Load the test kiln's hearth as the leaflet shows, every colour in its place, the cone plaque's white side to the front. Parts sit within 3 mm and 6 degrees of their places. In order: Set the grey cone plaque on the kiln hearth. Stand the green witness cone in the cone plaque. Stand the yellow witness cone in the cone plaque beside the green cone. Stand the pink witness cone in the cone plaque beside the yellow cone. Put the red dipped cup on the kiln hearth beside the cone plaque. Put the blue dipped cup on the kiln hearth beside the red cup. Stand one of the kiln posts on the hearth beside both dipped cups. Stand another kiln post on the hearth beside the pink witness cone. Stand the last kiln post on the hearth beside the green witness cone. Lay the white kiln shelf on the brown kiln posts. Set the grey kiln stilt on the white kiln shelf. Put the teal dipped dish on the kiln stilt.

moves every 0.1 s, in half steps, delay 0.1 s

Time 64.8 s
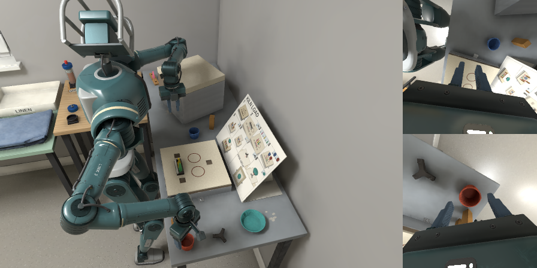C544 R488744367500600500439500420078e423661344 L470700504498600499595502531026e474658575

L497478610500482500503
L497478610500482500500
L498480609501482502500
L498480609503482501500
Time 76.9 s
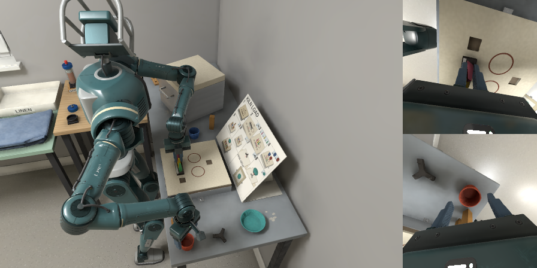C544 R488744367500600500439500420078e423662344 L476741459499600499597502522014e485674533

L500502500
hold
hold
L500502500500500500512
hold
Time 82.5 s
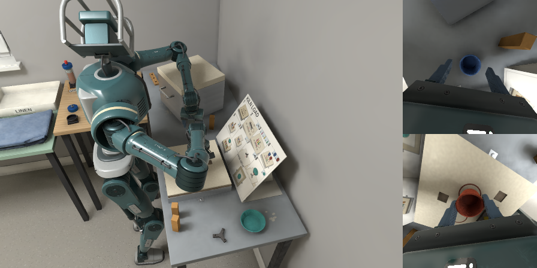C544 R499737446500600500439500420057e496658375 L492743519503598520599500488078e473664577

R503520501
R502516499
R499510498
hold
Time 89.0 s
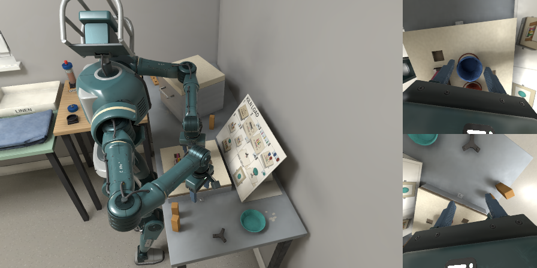C544 R501721402501600500439500420069e452660346 L494734467502598518599500488069e486666531

R500470500 L500436496483500503500
L499436494476500503500
R500500500 L500444496478500502500
R500500500 L500456496484500500500
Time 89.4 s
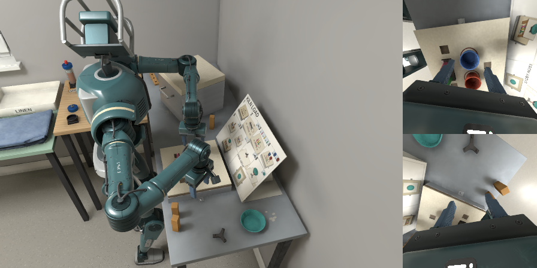C544 R501718402500600500439500420069e452660346 L494722466501600506599500488069e486662537

L500476496491500501500
hold
L500500500
hold
B499500500
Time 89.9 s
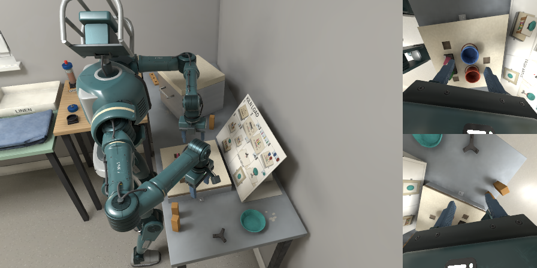C544 R501717402500600500439500420069e452660346 L494717466500600500599500488069e486661541

B491497500
B478492501
B463486502
B452482503
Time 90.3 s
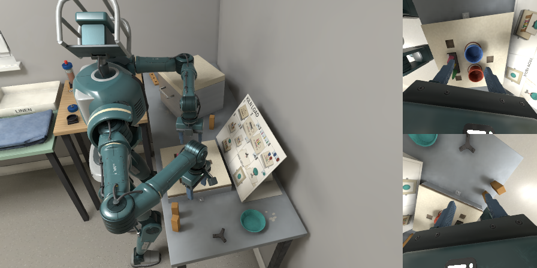C544 R494718398500600500440500420069e445660341 L487717462500600500599500489069e479661536

B448480503
B452482502
B461486502
B475491501
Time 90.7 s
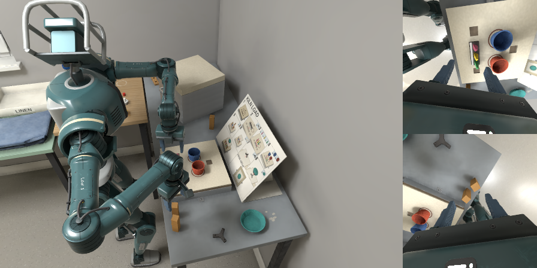C544 R478717387500600500440500420069e431660332 L470717451500600500599500489069e464661527

hold
hold
hold
hold
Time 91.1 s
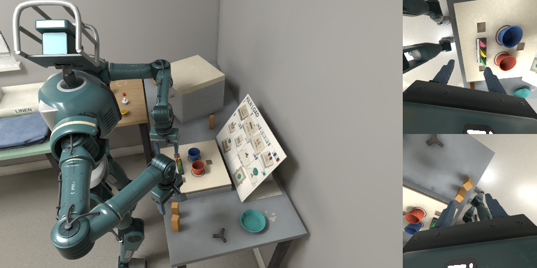C544 R474718385500600500440500420069e425660328 L467717449500600500599500490069e458661524

hold
hold
hold
R501500506500510500500 L517498527
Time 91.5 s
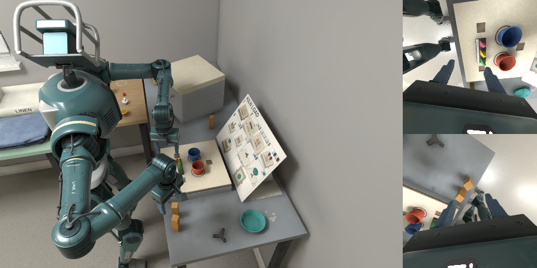C544 R474718385500600500440500420069e426660328 L467717449500600500599500489069e458661524

R500500512500520500495 L532498556503500501496
R501506518500528500500 L546508580504502500500
R503516520500534500495 L555520591506502499494
R503520520500536500500 L558526596507502500500
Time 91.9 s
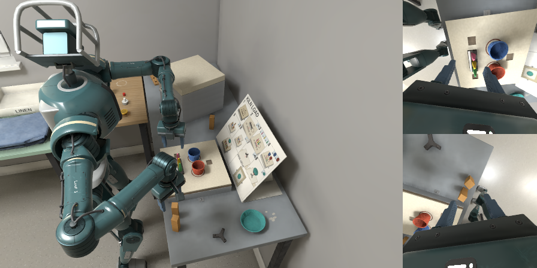C544 R475718388500600499428500430061e428659329 L474718461500600502599500489063e457661532

R501522518503538501497 L559526600509502499497
R501520518503536501500 L556524599509502499500
R502520515500536500497 L557522598509502499496
R502520515500536500500 L559518600509502499500e481498542
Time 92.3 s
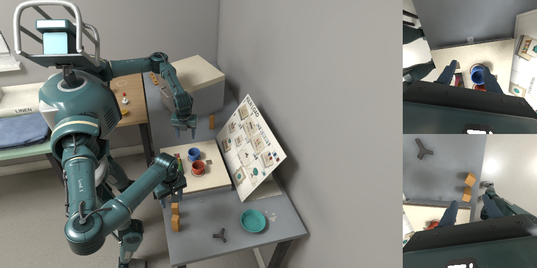C544 R475723392500600500412500452055e432659330 L486724482501600508599500487056e453662544

R502520515500536500496 L559516600508502498497e484490535
R502522515500536500500 L559512600508502498500e485494530
R500522516502536499497 L557510598508502498497e487500524
R502522515502536499500 L557508601509502499500
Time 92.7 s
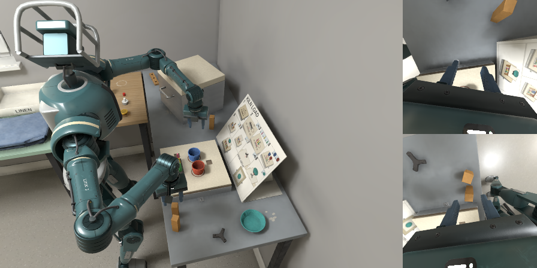C544 R475728395500600500402500480048e437659332 L500727506502599514599500485049e448662554

R501524513500534500500 L557512601506504499500
R500524512500528500500 L556514599506502499500
R501518509500522500500 L555512595506502499497
L543512579506502499500
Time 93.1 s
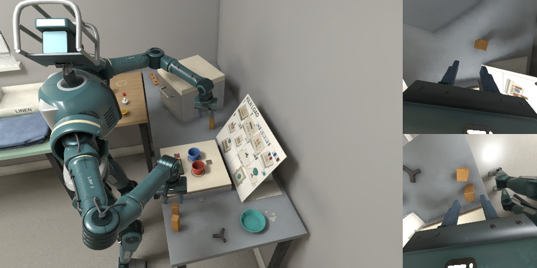C544 R476732398500600500400500500048e440659334 L511730525503598518599500484047e447663556

L531514558
R500500500 L516510530
L506502510502500499500
hold
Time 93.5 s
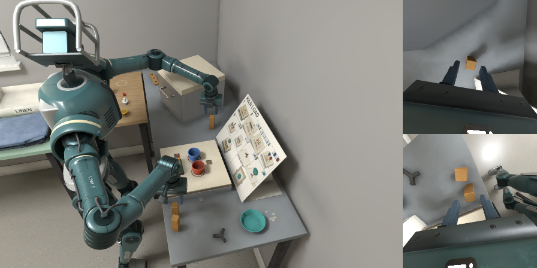C544 R476733398500600500400500503048e441660334 L516733536503598520599500483046e447664556

hold
hold
hold
R500518500503502501500
R500538500
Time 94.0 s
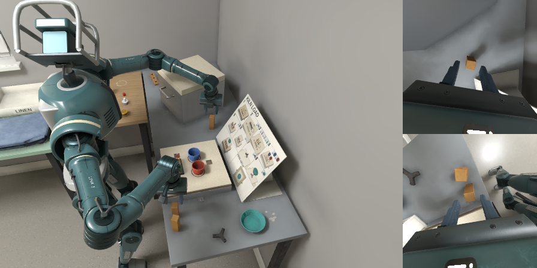C544 R476733398500600500400500503048e441660334 L516732536503598520599500483046e447664556

R500548500
R500548500
R500544500
R500536500
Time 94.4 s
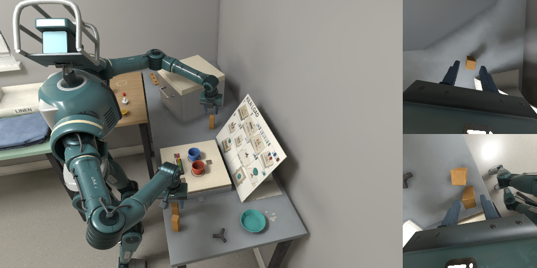C544 R476742398500600501400500503048e443662335 L516732536504598520599500483046e447664556

R500520500
hold
hold
R500500500500500500460
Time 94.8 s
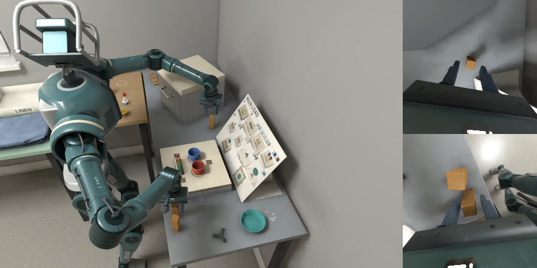C544 R476747398500600501400500504048e444663336 L516732536504598520599500483046e447664556

R500500500500500500460
R500500500500500500460
R500500500500500500466
hold
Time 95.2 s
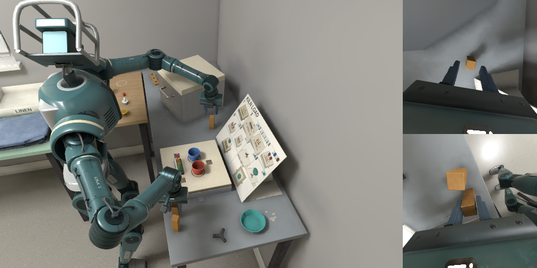C544 R476747398500600501400500504026e444663336 L516732536503598520599500483046e447664556

hold
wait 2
R510482505
R525464510500498500500
R547450520500496500500
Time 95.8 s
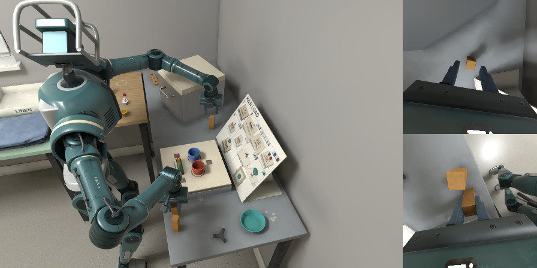C544 R476746398500600501400500504025e445663336 L516732536503598520599500483046e447664556

R565444530500494500500e544482527 Le502500499
R580444536500492500500e557480536
R587450536499492498500e558480545
R592458535499492498500 L500500500
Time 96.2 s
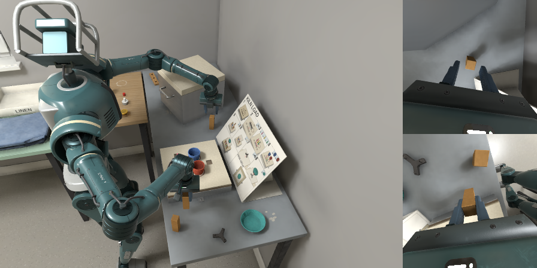C544 R489735404500600501400500499025e453659341 L516732536504598520599500483046e447664556

R595464536500492500500
R594472539500492500500
R591478545499492498500
R581482561499492498500
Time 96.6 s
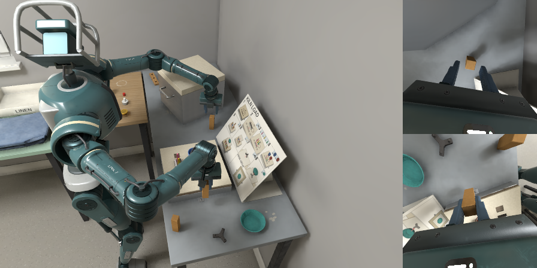C544 R509727411499600500400499494025e465657353 L516732536504598520599500483046e447665556

R563484576500490500500
R534490591502490499500e543490579
R507494601501492497500e537492576 Le500492500
R483498604499492498500
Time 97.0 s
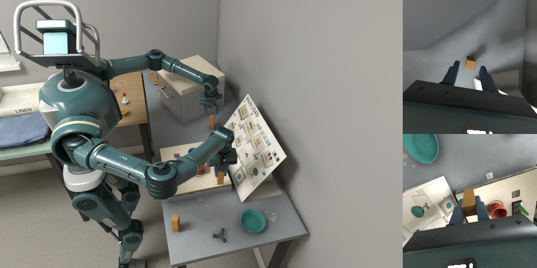C544 R522724427499600500401499487025e476656370 L516732536503598520599500483046e447665556

R469504603500492500500
R461512598500492500500
R460516592502494499500
R465522570502496499500
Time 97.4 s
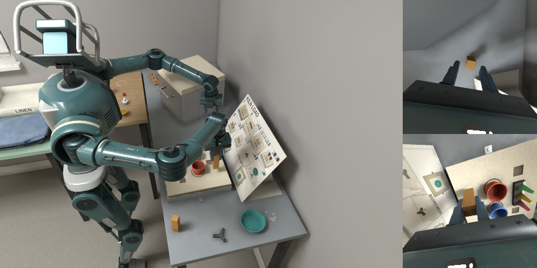C544 R517725448500600500402500481025e481656384 L516732536503598520599500483046e447664556

R474524546500496500500
R487516522
hold
hold
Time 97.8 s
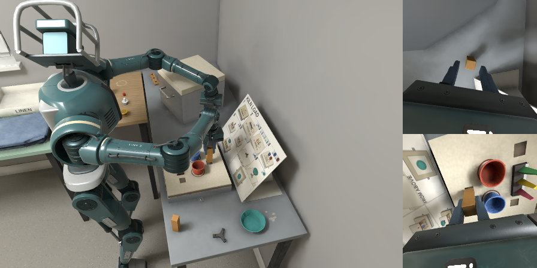C544 R512729460500600500402500478025e483659392 L516732536503598520599500483046e447664555

hold
hold
R500510500
R500518500503500501500
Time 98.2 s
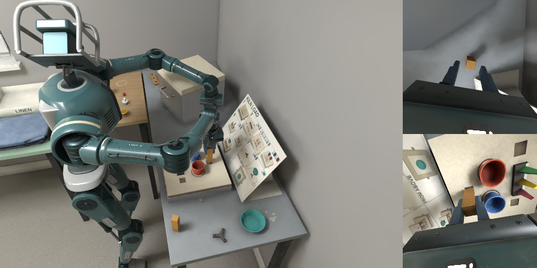C544 R512729460500600500402500478025e483659392 L516732536504598520599500483046e447664556

R500516500
R502510499
R500508500
R500508500
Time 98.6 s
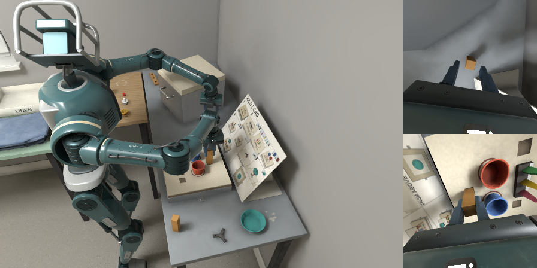C544 R512733459500600501402500478025e483661392 L516732536504598520599500483046e447664556

R500508500
R500508500
hold
hold
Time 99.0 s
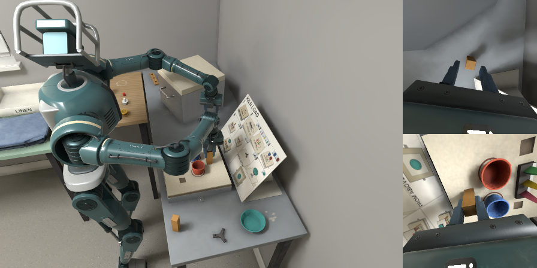C544 R512734459500600501402500478025e483661392 L516732536504598520599500483046e447664556

R500500500500500500511
hold
hold
hold
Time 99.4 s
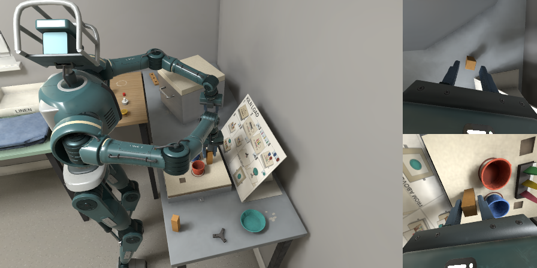C544 R512734459500600501402500478036e483661392 L516732536504598520599500483046e447664556

hold
hold
hold
R500484500 L504520500
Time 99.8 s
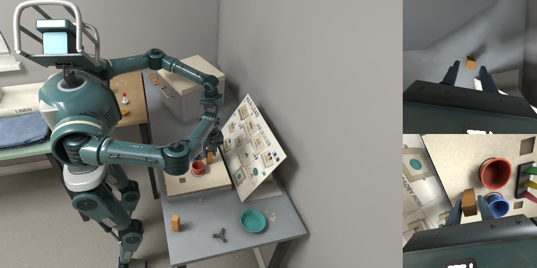C544 R512734460500600501402500478036e483661392 L516732536504598520599500483046e447664556

R500466500 L506538499
R502448499 L505550497
R500442493500502500500 L504550500
R502448461500506500500 L501546502
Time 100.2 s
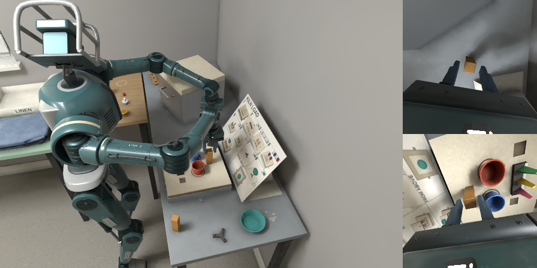C544 R512726459500600501402500478036e483658391 L517740535503598520599500483046e448667553

R502462426498512501503e483472433 L500538500500500500460
R490484403498516501500 L501520497500500500460
R476504395500518500500 L499506498500500500460
R466516394500518500500 L498500501499500498464
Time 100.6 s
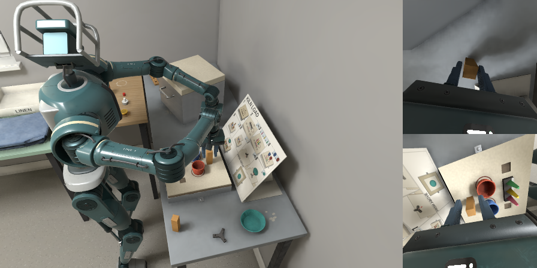C544 R511720444500600501401500487039e480653379 L517747535503598520599500483032e449672551

R463520396500520500503
R461522397498520501500 L501500502
R458522397499520503500
R457520398498520501500
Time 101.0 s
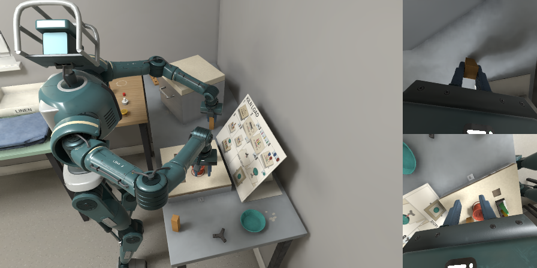C544 R503724421500600501400500502042e469655359 L517747535504598520599500483025e448672552

R451518401498520501503
R446518404498520501500
R444518408498518501500
R439518411498516501500
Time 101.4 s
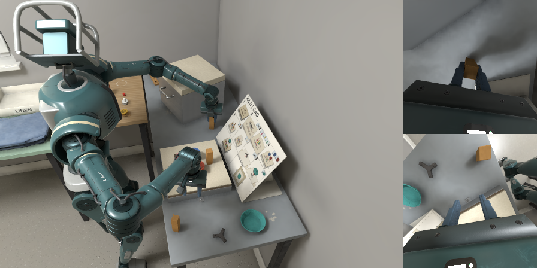C544 R492728401500600500401500517045e453658342 L517747535504598520599500483025e448672552

R436520417500514500500
R444522438500512500500
R456522459
R477514481
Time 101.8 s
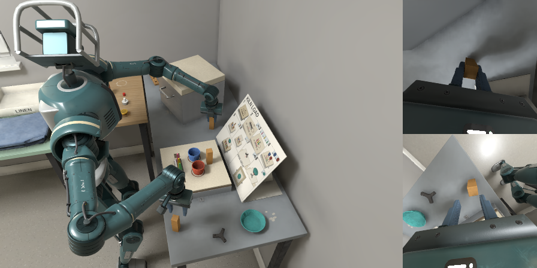C544 R479732385501600500403500526045e433660331 L517747535504598520599500483025e448672552

hold
hold
L500500500
R500500500500502500500
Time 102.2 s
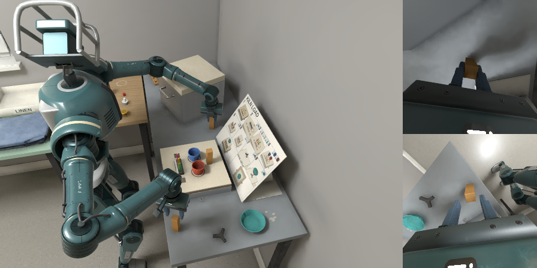C544 R477733384500600500403500526045e429660329 L517747535504598520599500483025e448672552

hold
L495492491500498500500
L485480479500496500500
L471466459500494500500
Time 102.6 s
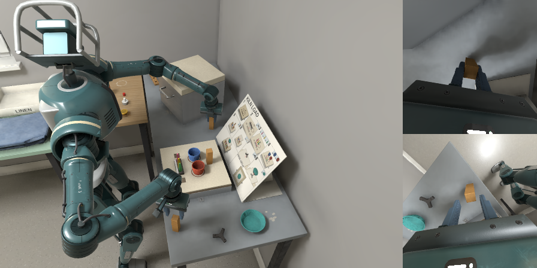C544 R477733384500600500404500527045e429660329 L516746534504598520599500484025e448671552

L452458436500490500500e495472515
L441452421500486500500e501470506
L438452418501484502500e503472498
L439448415498484501500e506474494
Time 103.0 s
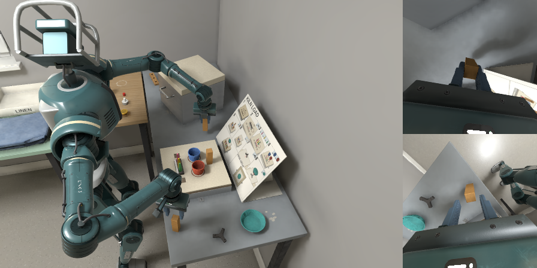C544 R477733384500600500404500527045e429660329 L506736521502598521600499492025e447666555

L441444414498482501500
L443450413500482500500
L443464410501482502500
L440482405501482502500
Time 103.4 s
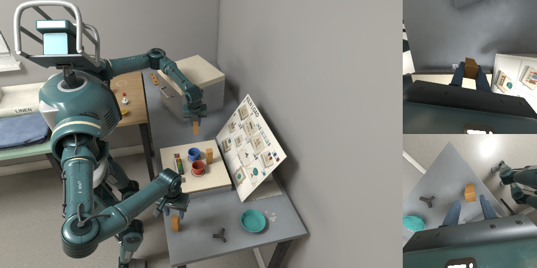C544 R477733384500600500404500527045e429661329 L494726502500598521600499505025e449661552

L439496404500482500500
L436506403500484500500e520506448
L436512406498486501500e520508441
L443516418498488501500
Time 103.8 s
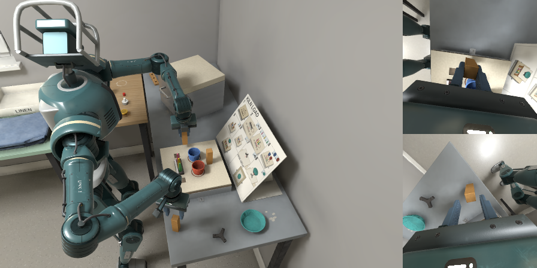C544 R477733384500600500404500527045e429660329 L479725480496598521598500518025e455662538

L456520435500490500500
L474516462500494500500
L488510484
L498502497
